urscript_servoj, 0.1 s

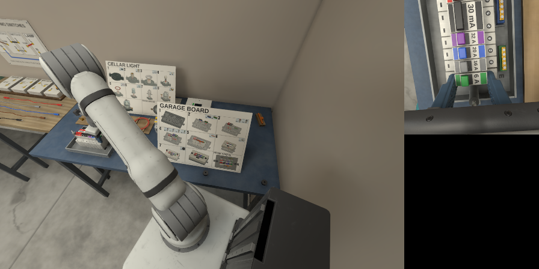R joints 19 46 96 17 28 -49, 654 -172 71, 23 6 -97, 27 -96 0, 44. Torso joints 535. Base. Head -64 51. Camera -43 82 760, 27 -56 -78, -90 -44 0
servoj([0.3307, 0.8036, 1.6707, 0.2932, 0.4819, -0.8503])
rq_move(153)
set_torso([0.535])
set_base([0.000, 0.000, 0.0000])
set_head([-1.1173, 0.8979])

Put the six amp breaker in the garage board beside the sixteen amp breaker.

servoj([0.3323, 0.8322, 1.6593, 0.3040, 0.4715, -0.8632])
rq_move(179)
set_base([0.000, 0.000, 0.0001])
set_head([-1.1158, 0.8980])
